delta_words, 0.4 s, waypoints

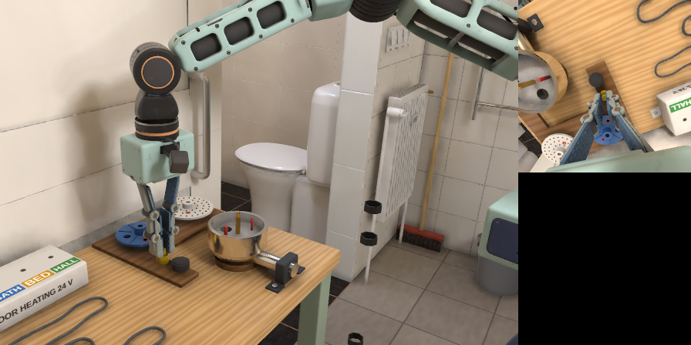R -143 407 720, 0 100 1, -69 1 -72, 9. Camera 454, 1 36 93, 100 -4 0

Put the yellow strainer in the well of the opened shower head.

R right 6 up 61 away 2 ccw 2 close 9
